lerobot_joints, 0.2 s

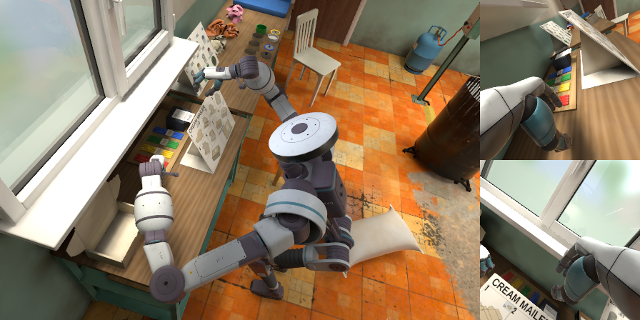R joints 90 61 -11 133 63 -91 38, 642 -298 395, 42 7 -91, 89 16 42, 31, tips 22 32 153, 30 84 155, 6 84 155. L joints 107 44 -70 109 82 -57 -4, 729 19 87, 3 -10 -99, -43 90 -10, 67, tips 21 -14 153, 30 -101 155, 5 -102 155. Torso joints 272. Base. Camera 270 814 1328, 7 -64 -77, -95 -27 13
{"right_j1.pos": 90.4, "right_j2.pos": 61.2, "right_j3.pos": -10.7, "right_j4.pos": 133.4, "right_j5.pos": 63.1, "right_j6.pos": -90.7, "right_j7.pos": 37.7, "right_grip.pos": 26, "right_thumb_x.pos": 21.7, "right_thumb_y.pos": 32.0, "right_thumb_z.pos": 153.5, "right_index_x.pos": 29.5, "right_index_y.pos": 83.9, "right_index_z.pos": 154.9, "right_middle_x.pos": 6.1, "right_middle_y.pos": 83.8, "right_middle_z.pos": 154.5, "left_j1.pos": 107.0, "left_j2.pos": 44.0, "left_j3.pos": -70.2, "left_j4.pos": 108.8, "left_j5.pos": 81.8, "left_j6.pos": -57.2, "left_j7.pos": -3.7, "left_grip.pos": 56, "left_thumb_x.pos": 21.5, "left_thumb_y.pos": -14.3, "left_thumb_z.pos": 153.1, "left_index_x.pos": 30.3, "left_index_y.pos": -101.5, "left_index_z.pos": 154.9, "left_middle_x.pos": 5.4, "left_middle_y.pos": -102.4, "left_middle_z.pos": 154.6, "t1.pos": 271.5, "forward.pos": 0.0, "left.pos": 0.0, "turn_left.pos": 0.0}

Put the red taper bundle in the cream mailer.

{"right_j1.pos": 90.3, "right_j2.pos": 61.3, "right_j3.pos": -10.6, "right_j4.pos": 133.4, "right_j5.pos": 63.1, "right_j6.pos": -90.5, "right_j7.pos": 37.6, "right_grip.pos": 26, "right_thumb_x.pos": 21.8, "right_thumb_y.pos": 32.1, "right_thumb_z.pos": 153.5, "right_index_x.pos": 29.5, "right_index_y.pos": 83.8, "right_index_z.pos": 154.9, "right_middle_x.pos": 6.1, "right_middle_y.pos": 83.8, "right_middle_z.pos": 154.2, "left_j1.pos": 106.4, "left_j2.pos": 39.4, "left_j3.pos": -69.3, "left_j4.pos": 100.9, "left_j5.pos": 90.3, "left_j6.pos": -58.2, "left_j7.pos": -19.3, "left_grip.pos": 57, "left_thumb_x.pos": 21.6, "left_thumb_y.pos": -14.7, "left_thumb_z.pos": 153.1, "left_index_x.pos": 30.3, "left_index_y.pos": -101.3, "left_index_z.pos": 154.9, "left_middle_x.pos": 5.4, "left_middle_y.pos": -103.1, "left_middle_z.pos": 154.6, "t1.pos": 271.6, "forward.pos": 0.0, "left.pos": 0.1, "turn_left.pos": 0.0}
